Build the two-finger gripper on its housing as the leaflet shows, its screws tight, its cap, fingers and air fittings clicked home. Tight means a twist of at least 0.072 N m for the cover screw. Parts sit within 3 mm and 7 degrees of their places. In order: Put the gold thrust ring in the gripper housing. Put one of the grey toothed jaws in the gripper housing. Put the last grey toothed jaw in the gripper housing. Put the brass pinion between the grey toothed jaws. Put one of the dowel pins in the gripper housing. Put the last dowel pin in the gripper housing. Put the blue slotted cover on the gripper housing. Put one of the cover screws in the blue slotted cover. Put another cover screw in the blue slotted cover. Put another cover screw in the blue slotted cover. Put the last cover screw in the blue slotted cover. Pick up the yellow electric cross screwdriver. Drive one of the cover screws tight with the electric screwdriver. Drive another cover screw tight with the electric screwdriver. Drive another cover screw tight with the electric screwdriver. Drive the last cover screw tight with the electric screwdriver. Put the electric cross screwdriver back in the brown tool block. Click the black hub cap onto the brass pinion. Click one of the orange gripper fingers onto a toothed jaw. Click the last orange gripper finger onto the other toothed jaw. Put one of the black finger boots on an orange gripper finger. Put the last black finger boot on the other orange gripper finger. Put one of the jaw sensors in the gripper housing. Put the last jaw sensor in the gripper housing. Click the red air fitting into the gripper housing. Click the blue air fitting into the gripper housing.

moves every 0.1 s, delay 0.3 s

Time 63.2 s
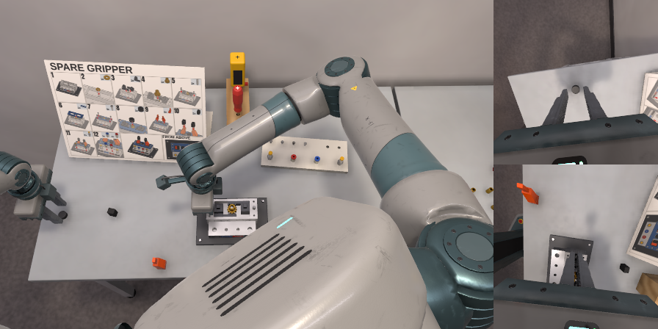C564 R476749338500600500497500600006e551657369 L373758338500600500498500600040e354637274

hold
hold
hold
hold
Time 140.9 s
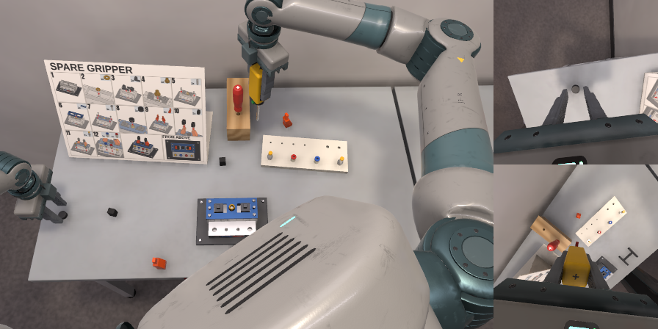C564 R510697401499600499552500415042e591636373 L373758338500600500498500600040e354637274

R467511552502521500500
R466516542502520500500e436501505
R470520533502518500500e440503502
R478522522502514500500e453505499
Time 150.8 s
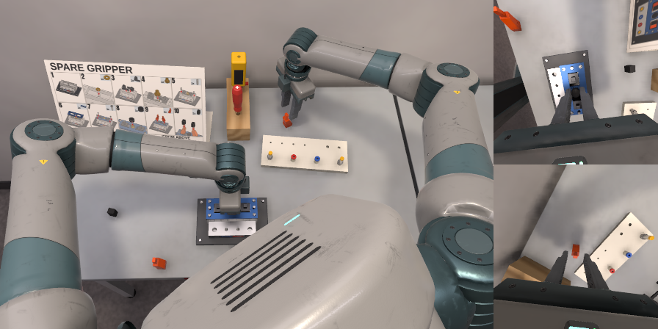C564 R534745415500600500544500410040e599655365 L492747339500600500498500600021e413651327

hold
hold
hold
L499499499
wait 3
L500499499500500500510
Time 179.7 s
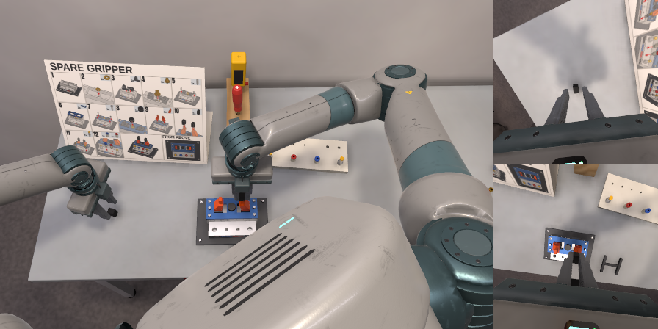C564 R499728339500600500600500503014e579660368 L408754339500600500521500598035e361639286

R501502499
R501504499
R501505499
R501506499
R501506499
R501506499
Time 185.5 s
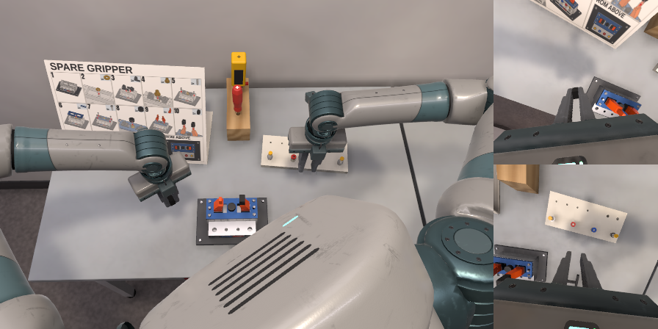C564 R542736363500600500600500503023e627649353 L453736339500600500585500553014e383631314

R540517520501500500507 L547486498500522500500
R531514516 L540492497500519500500
R524512512 L531498498500515500500
R514507507e501498499 L518501498500509499500
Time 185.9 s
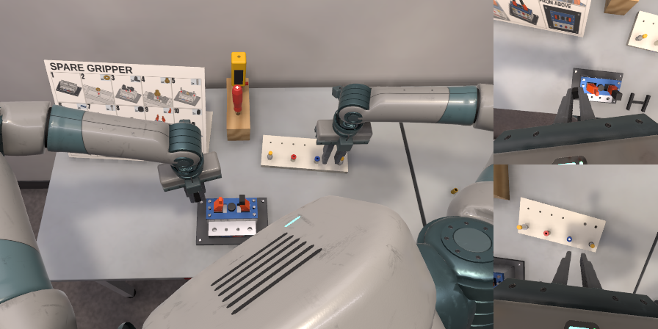C564 R562744374500600500600500503023e637646345 L473729339500600500597500524014e397626324

hold
L501500498
hold
hold
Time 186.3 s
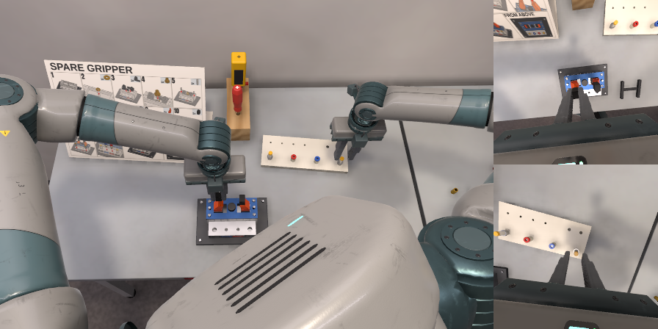C564 R572749379499600500600501503030e640645342 L485727338500600500600501504014e407626330

hold
hold
hold
hold
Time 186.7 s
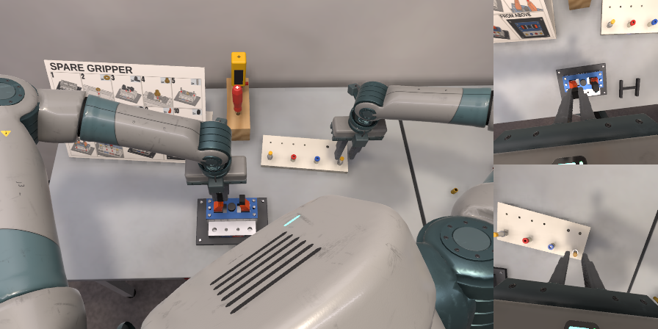C564 R572748379500600500600500503030e640644342 L485727338500600500600500503014e408626330

R497499498 L497500499
hold
hold
L499499498
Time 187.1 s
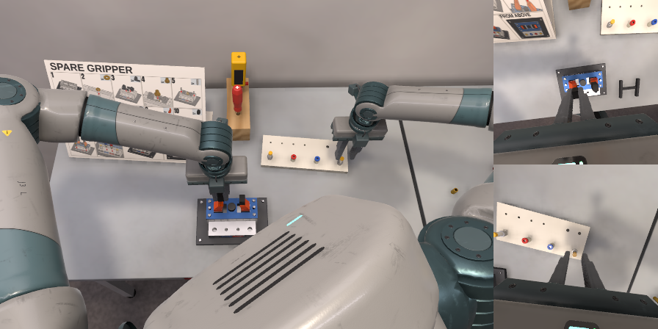C564 R572749379499600500600501503030e640644342 L486727338500600500600500503014e408626330

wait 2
L499500499500501501500
L500502499
L500503499501501500500
L500504498
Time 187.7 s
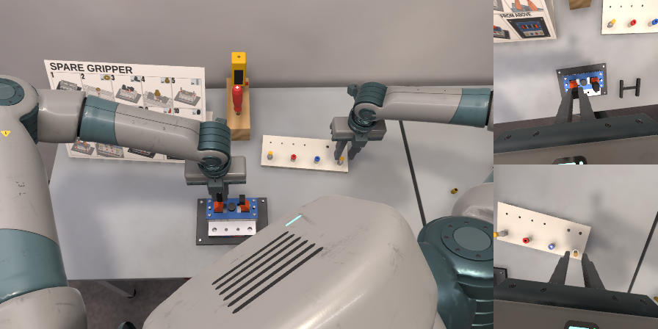C564 R572749379500600500600500503030e640645342 L485727338500600500600500503014e407626330

L500505498
L499506498
L499507499
L499507499
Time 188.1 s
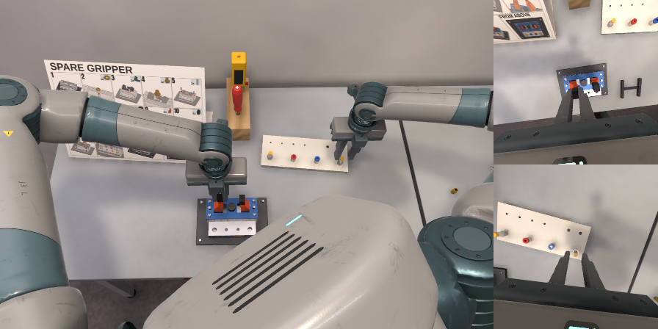C564 R572749379499600500600500503030e640645342 L485728338500600500600500502014e408627330

L500506499
L500506499
L500506499
L499507498
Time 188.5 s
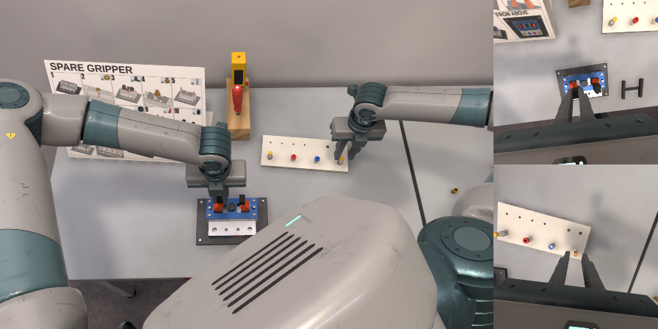C564 R572749379500600500600500503030e640645342 L485731338500600500600500502014e408629330

L499506498
L499506498
L499505499
hold
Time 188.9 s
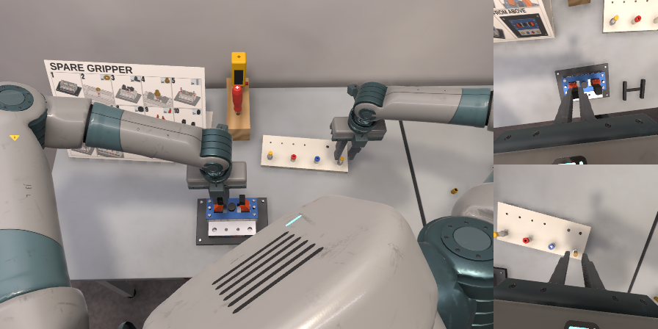C564 R572749379500600500600500503030e640645342 L485733338500600501600500502014e408630330

L499499499
hold
hold
hold
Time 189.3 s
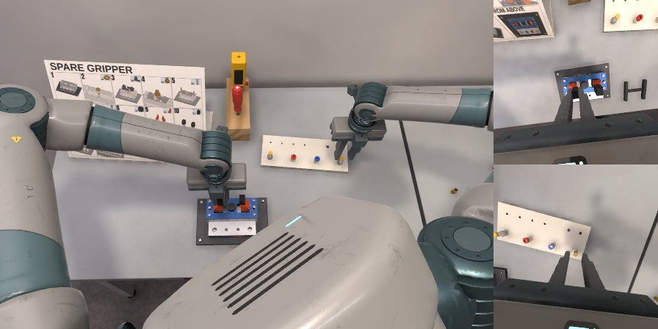C564 R572748379500600500600500503030e640645342 L485735338500600501600500502014e408631330

L500499498
hold
R499501499
R499509499
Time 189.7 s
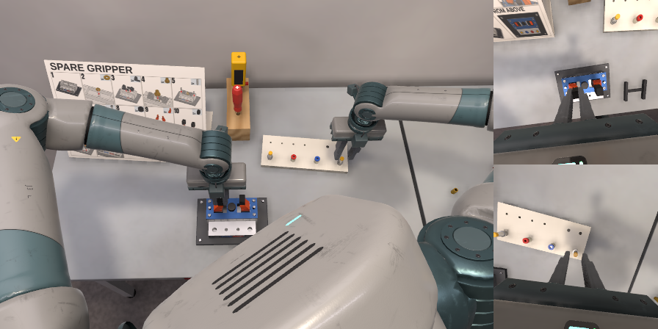C564 R572749379500600500600500503030e640645342 L485735339500600500600500502014e408631330

R499517498
R499519498
R499515499
R499508499
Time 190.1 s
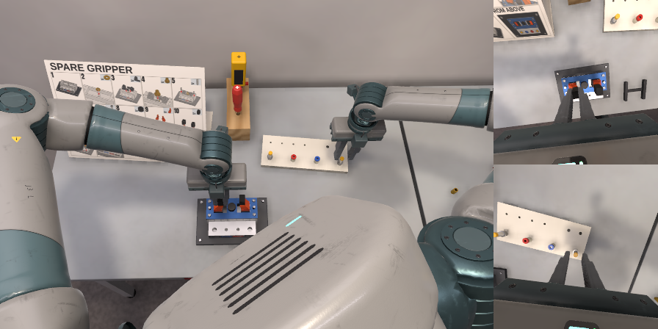C564 R572749379499600500600501503030e640645342 L485735338500600501600500502014e408631330

R500503499
hold
R500499499500500500476 L499499499500500500510
L499499499500500500509
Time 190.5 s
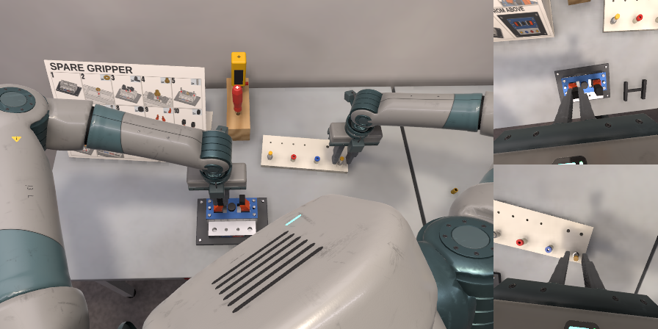C564 R571756379500600500600500503030e638648343 L485735338500600501600500502014e408631330

hold
hold
hold
hold
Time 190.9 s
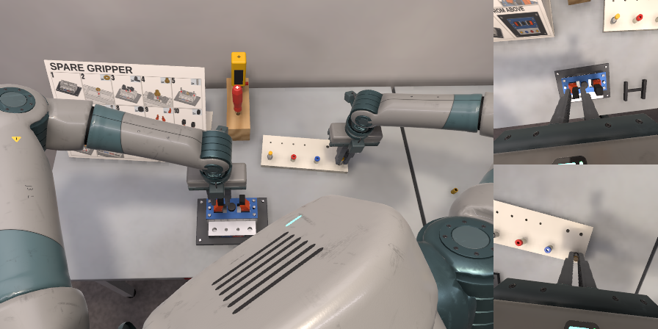C564 R572756379499600500600501503011e638648343 L485735338500600500600500502023e408631330

R499489498 L500488498
R497480496 L497476498
R491473484 L483468495
R482474469 L466468491
R474480455 L450474488
R467485448 L441478487
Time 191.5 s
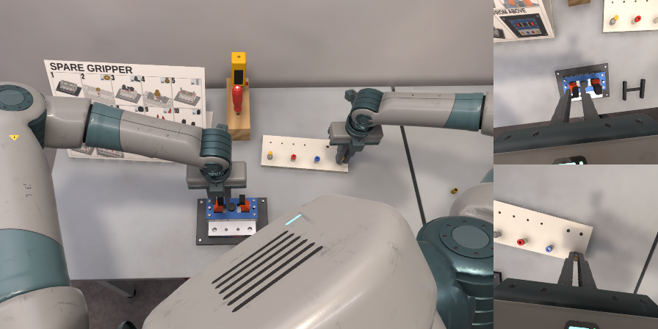C564 R572753379500600500600500503011e639647342 L485732338500600500600500502023e408629330

R463491445e487512508 L437484486
R461494446e480515513 L437485486
R458496449 L439487486
R455497451 L440488486
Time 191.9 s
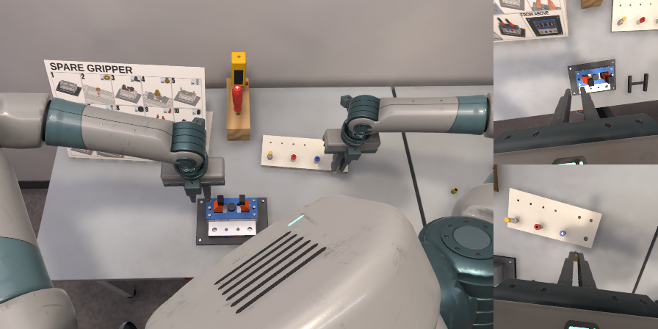C564 R564746366500600501600500503011e640647342 L471722335500600501600500502023e393621323

R451498455 L445490487e459485457
R448499458 L451491488
R445500463 L460493490
R442500468e436533520 L469495492
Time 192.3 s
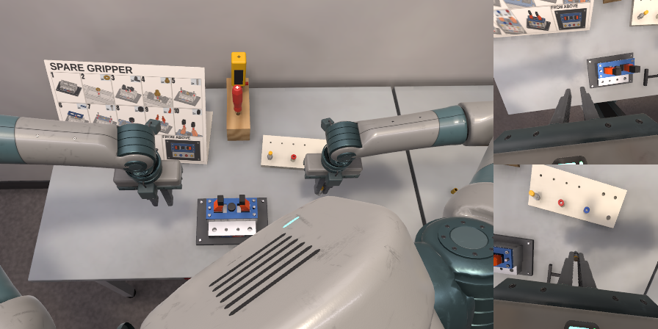C564 R550744349500600501600500503011e632653346 L449717331500600501600500502023e375615308

R441501472e433530518 L480497495
R442502476e432527515
R446503480e437524510
R452503484
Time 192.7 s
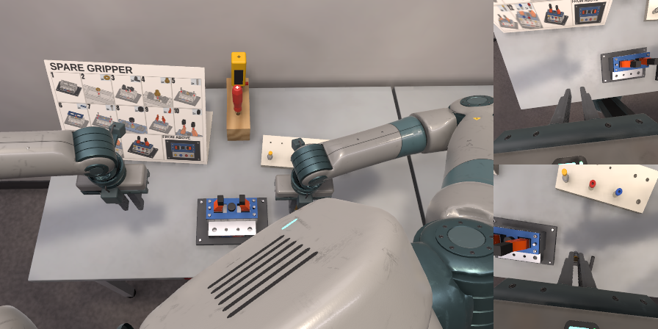C564 R531744335500600500600500503011e614666353 L434715327501600501600499502023e364611295

R461503487
R471503490
R482503494
R492501497
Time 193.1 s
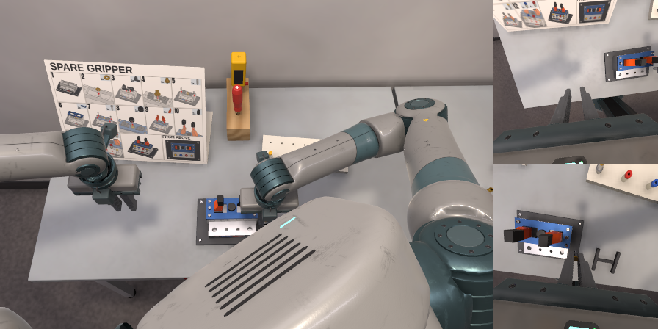C564 R512745328500600500600500503011e591674357 L432715327500600500600500502023e363611293

hold
hold
hold
hold
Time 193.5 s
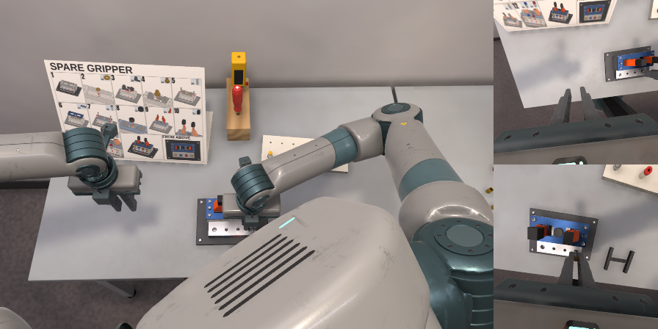C564 R504747326500600500600500503011e583678357 L432715327500600500600500502023e363611293

L501499499
R502500499 L502499500
hold
hold
hold
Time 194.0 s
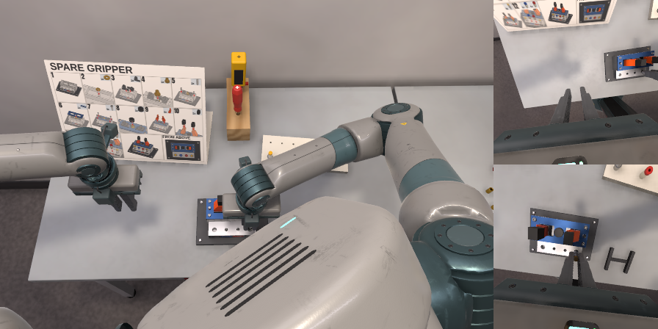C564 R504747326500600500600500503011e583678357 L432715327500600500600500502023e363611293

R501499499
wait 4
R501501500
R501502500
R501504500
R500504499
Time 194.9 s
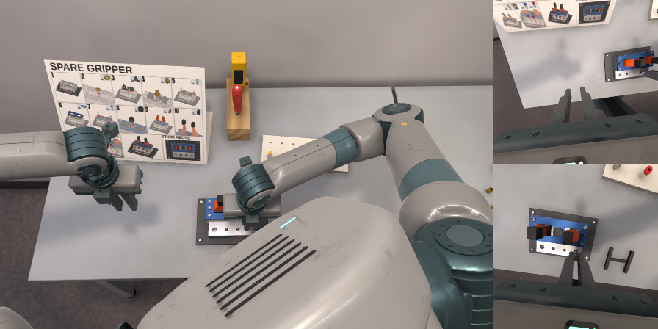C564 R504747326500600500600500503011e583678357 L432715327500600500600500502023e363611293

R500505499
R501506499
R501507499
R501507499
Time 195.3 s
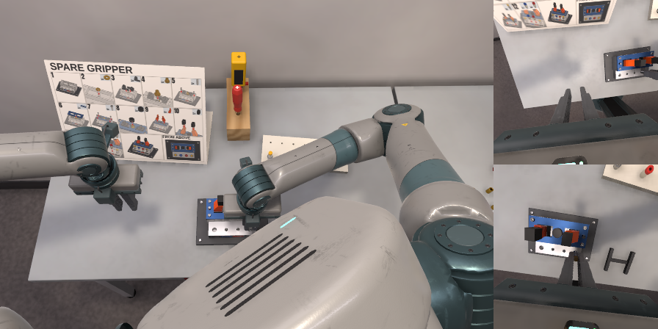C564 R504748326500600500600500503011e583678357 L432715327500600500600500502023e363611293

R501506499
R501506499
R501506499
R501506499
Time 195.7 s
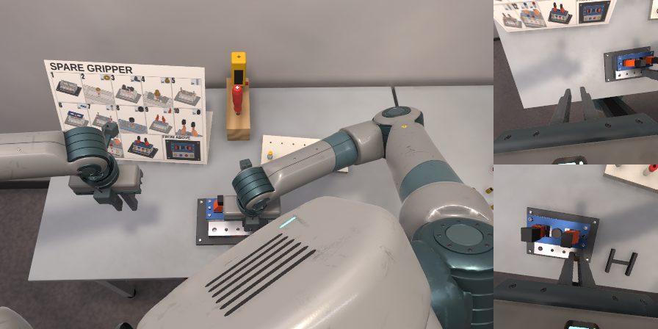C564 R504750326499600500600501503011e584679356 L432715327500600500600500502023e363611293

hold
R501499499
hold
hold
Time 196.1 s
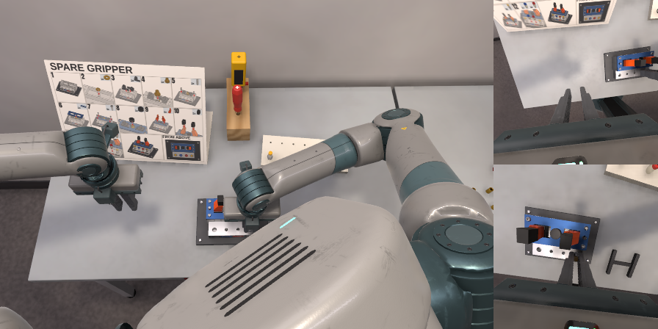C564 R504752326500600500600500503011e584680355 L432715327500600500600500502023e363611293

hold
hold
hold
R501499499500500500510
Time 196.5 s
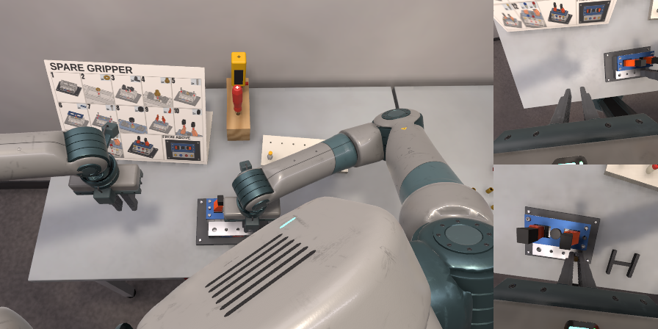C564 R504752326500600500600500503011e584680355 L432715327500600500600500502023e363611293

hold
hold
hold
R500495499
R500484499
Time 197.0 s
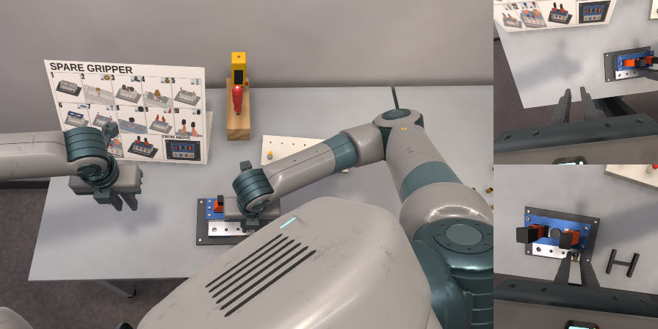C564 R504752326500600500600500503021e584680355 L432715327500600500600500502023e363611293

R504471502
R512461510
R522461521
R534471534
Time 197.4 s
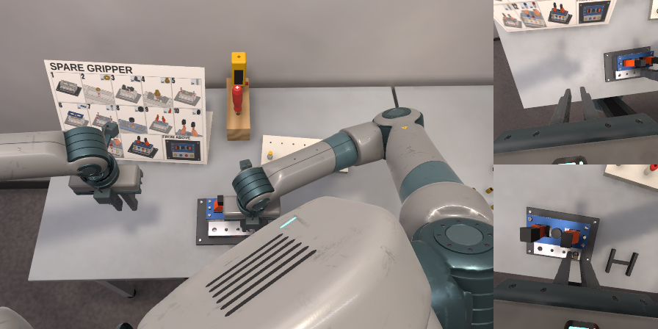C564 R504751326499600500600501503021e584680356 L432715327500600500600500502023e363611293

R539484544e548465505
R540496551500500499500
R534504556
R524510560
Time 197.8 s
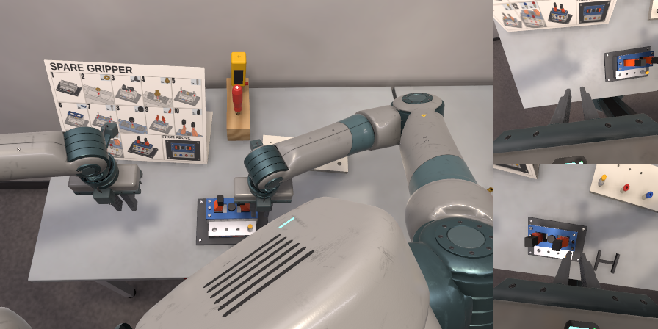C564 R512738334499600500600501503021e591672359 L432715327500600500600500502023e363611293

R514514562500500500504
R504516563
R497516560e490495507
R492515554e483497509
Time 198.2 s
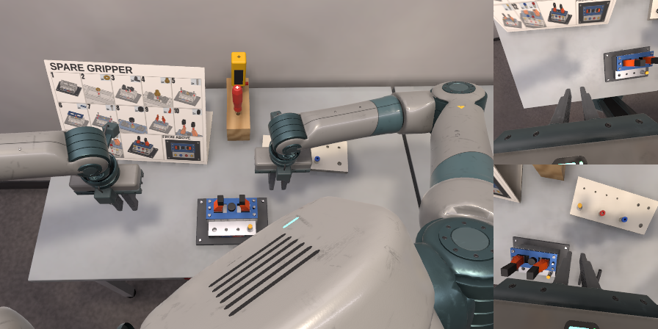C564 R523739354500600500600500503021e606662359 L432715327500600500600500502023e363611293

R491513545501500500505
R491511535
R493508525
R496504514
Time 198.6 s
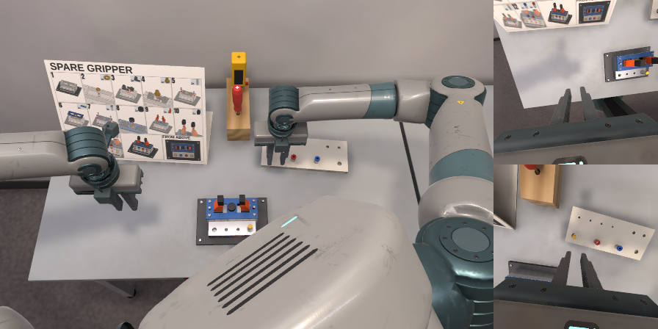C564 R522745374500600499600500503030e605660361 L432715327500600500600500502023e363611293

hold
hold
hold
R500509499
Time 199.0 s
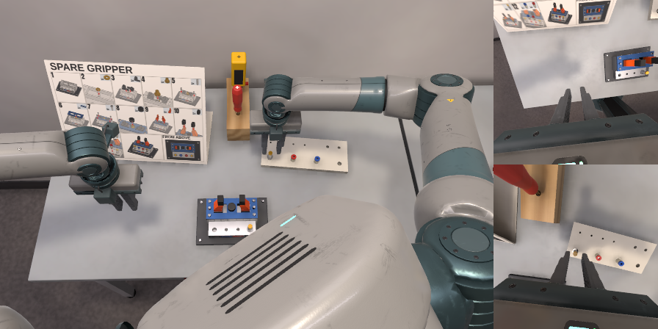C564 R520748383500600499600500503030e600660362 L432715327500600500600500502023e363611293

R500517499501501500500
R500522499
R500518499
R501511499
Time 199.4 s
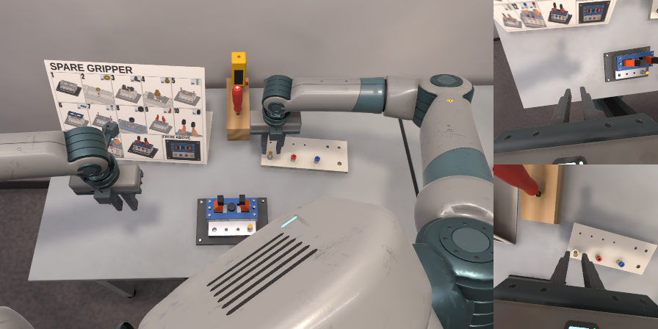C564 R519750383500600500600500503030e600661362 L432715327500600500600500502023e363611293

hold
hold
R500499499
R500499499500500500477
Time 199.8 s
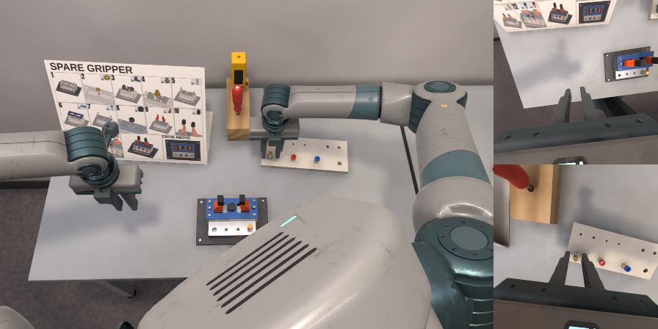C564 R519756383500600500600500502030e598664361 L432715327500600500600500502023e363611293

hold
hold
hold
hold
hold
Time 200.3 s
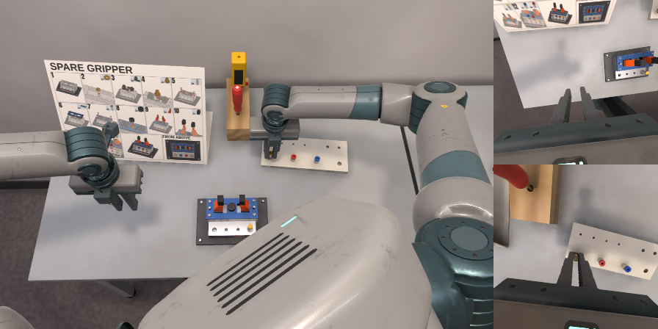C564 R519756383500600500600500502011e598664361 L432715327500600500600500502023e363611293

R500489499
R499479497
R493468486e501487506
R488465471e498487507
R484467454
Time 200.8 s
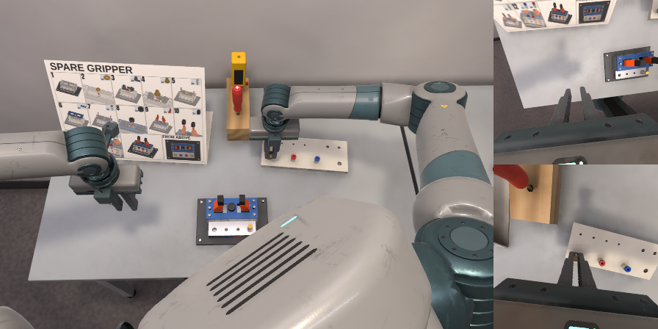C564 R519755383500600500600500502011e598664361 L432715327500600500600500502023e363611293

R485471444
R489477437
R494481434
R498485432
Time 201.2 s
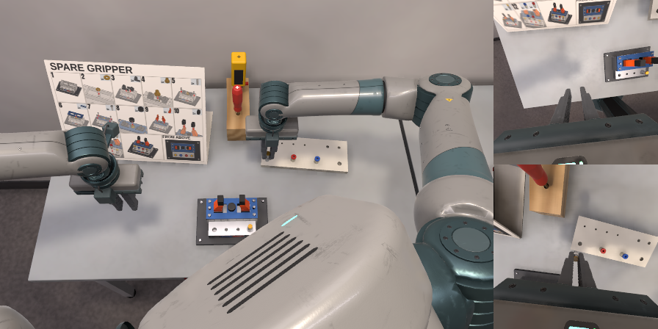C564 R517746378500600501600500502011e599660363 L432715327500600500600500502023e363611293

R500487431e491512497
R496491431e482517497
R489493433e471520498
R473498443e453524499
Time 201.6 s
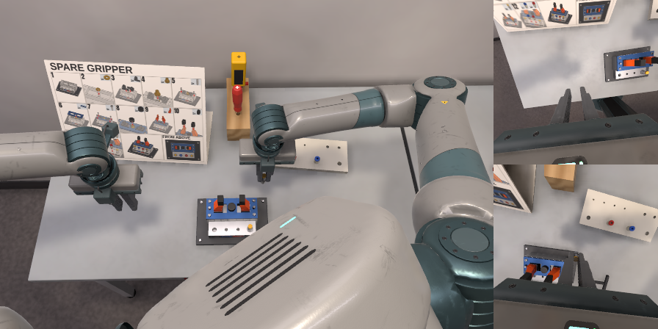C564 R513737354500600501600500502011e597663362 L432715327500600500600500502023e363611293

R457502456
R444507474
R439511487
R443516497
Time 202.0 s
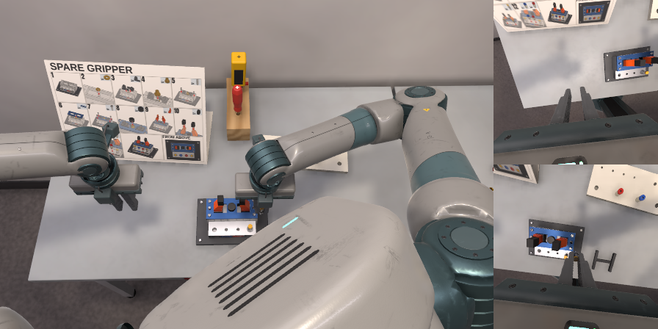C564 R511735333500600501600500502011e588669361 L432715327500600500600500502023e363611293

R452520501
R467523502
R480523502e485507495
R492516502
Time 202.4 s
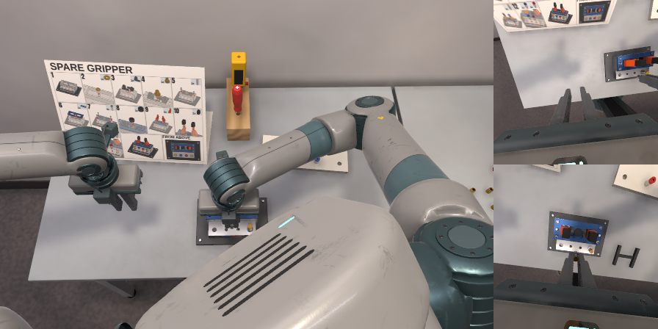C564 R490738324501600500600499502011e566676360 L432715327500600500600500502023e363611293

R498508501
hold
R501500499
hold
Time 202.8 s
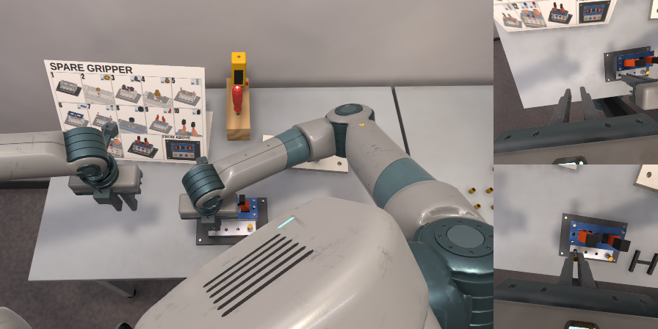C564 R481745325501600500600499502011e558679358 L432715327500600500600500502023e363611293

hold
R501500500
R501502500
R501504500
R501505500
R501506500
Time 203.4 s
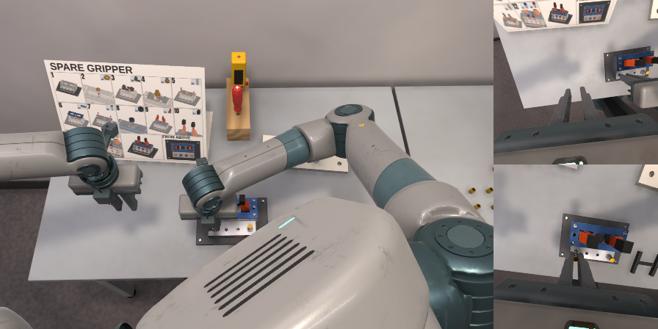C564 R480747325500600500600500502011e558680357 L432715327500600500600500502023e363611293

R501506499
R501507499
R501506499
R501506499
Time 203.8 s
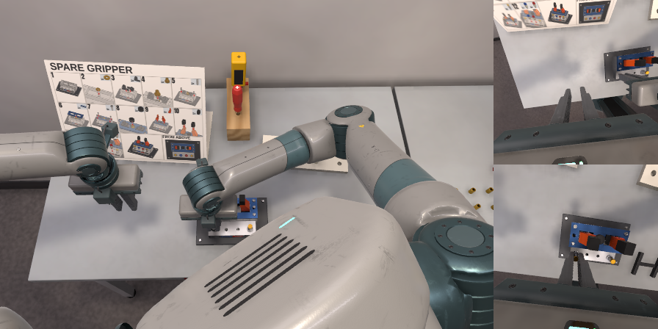C564 R480749325500600500600500502011e558680357 L432715327500600500600500502023e363611293

R501506499
R501506499
R501505499
R501503499
